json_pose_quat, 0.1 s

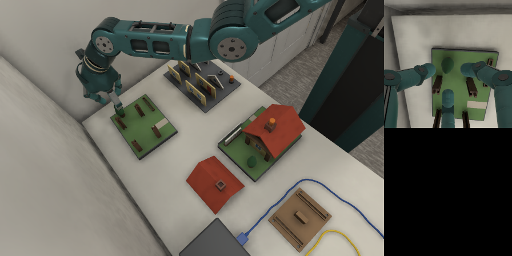R 532 -400 928, 8 -12 -99, -91 40 -12, 41, tips 0 -29 152, 25 14 153, -25 14 152. Base. Camera 493 116 1464, -17 -46 -87, -83 55 -13
{"arm": {"position": [0.532, -0.400, 0.928], "rotation": [0.000, 0.544, -0.836, 0.069], "gripper": 0.041, "thumb": [0.000, -0.029, 0.152], "index": [0.025, 0.014, 0.153], "middle": [-0.025, 0.014, 0.152]}, "base": [0.000, 0.000, 0.000]}

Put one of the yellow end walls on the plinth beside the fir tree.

{"arm": {"position": [0.491, -0.404, 0.949], "rotation": [0.005, 0.510, -0.856, 0.087], "gripper": 0.031, "thumb": [0.000, -0.024, 0.152], "index": [0.020, 0.012, 0.152], "middle": [-0.021, 0.012, 0.152]}, "base": [0.000, 0.000, 0.001]}
